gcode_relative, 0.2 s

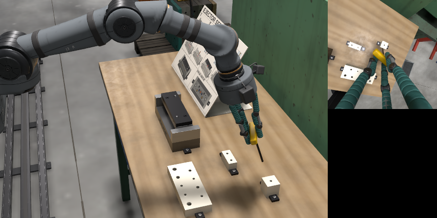R 797 -163 209, 31 -11 -95, 87 -37 33, 26. Base. Camera 335 -1057 966, 19 80 -56, 97 -25 -2

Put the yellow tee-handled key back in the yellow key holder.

G91 G1 X3.3 Y-8.3 Z-26.3 A-2.3 B-1.0 C5.5 S0.2
